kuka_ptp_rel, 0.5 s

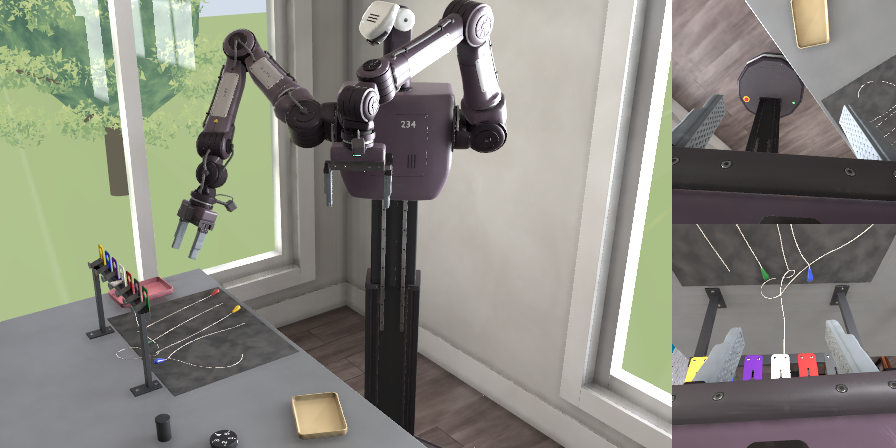R joints 46 143 -98 138 -18 -16 -58, 184 -538 262, 33 -32 -89, 69 72 0, 77. L joints 159 -10 -138 92 -16 65 -152, 439 -67 505, 0 0 -100, 0 -100 0, 110. Torso joints 929. Camera 1940 54 1049, -92 -10 -37, -11 99 0

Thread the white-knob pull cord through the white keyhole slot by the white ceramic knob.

R: PTP_REL {A1 0.11, A2 1.68, A3 4.74, A4 -1.16, A5 -1.92, A6 2.07, A7 2.12}
L: PTP_REL {A1 0.13, A2 0.10, A3 0.02, A4 0.07, A5 0.00, A6 0.08, A7 -0.01}
SET_torso({t1 -0.8})
